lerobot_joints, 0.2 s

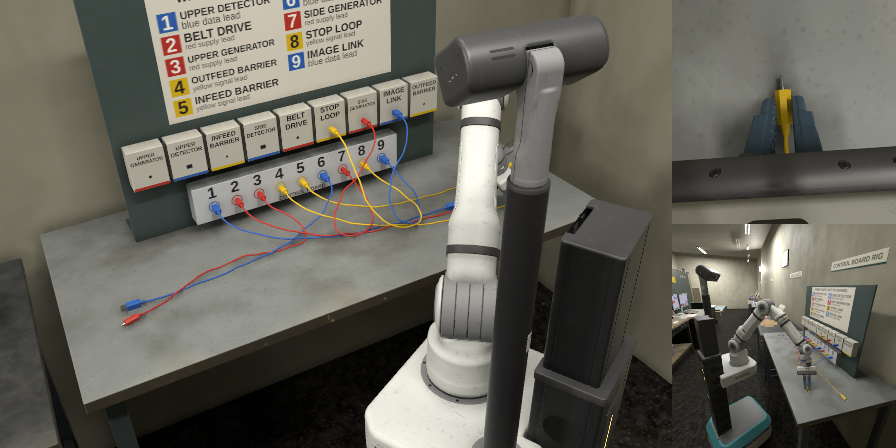R joints 66 35 102 -46 38 99, 215 -580 16, -31 -39 -87, -79 62 0, 14. Torso joints 428. Base. Camera -336 871 936, 52 -66 -54, -81 -59 -6
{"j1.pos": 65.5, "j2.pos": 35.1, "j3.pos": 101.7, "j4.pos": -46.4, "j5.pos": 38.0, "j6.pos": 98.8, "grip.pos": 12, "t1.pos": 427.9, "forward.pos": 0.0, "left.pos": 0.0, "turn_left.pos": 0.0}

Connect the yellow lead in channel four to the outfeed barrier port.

{"j1.pos": 65.6, "j2.pos": 35.2, "j3.pos": 101.5, "j4.pos": -45.9, "j5.pos": 38.0, "j6.pos": 98.3, "grip.pos": 0, "t1.pos": 427.9, "forward.pos": -0.1, "left.pos": 0.0, "turn_left.pos": 0.0}
